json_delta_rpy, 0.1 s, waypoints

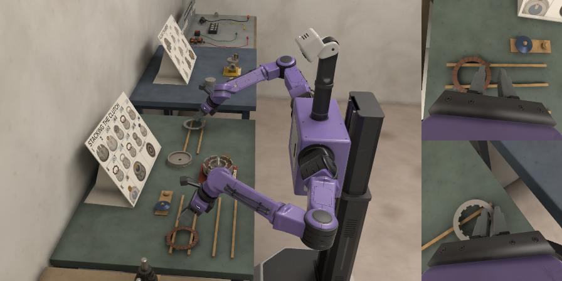R 547 -425 34, 56 -26 -79, -41 -91 0, 14. L 509 336 68, 57 -9 -82, -17 -99 0, 30. Base. Camera 332 1481 1065, 7 -85 -52, -100 -8 1

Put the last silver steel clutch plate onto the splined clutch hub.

{"right": {"position": {"x": -7.7, "y": 24.8, "z": 42.8}, "rotation": {"roll": 0.0, "pitch": 0.0, "yaw": -0.3}, "grip": 0.00}, "left": {"position": {"x": -0.4, "y": -0.6, "z": 0.4}, "rotation": {"roll": -0.1, "pitch": 0.0, "yaw": -0.7}}, "base": {"forward": 0.8, "left": 0.0, "turn_left": 0.0}}
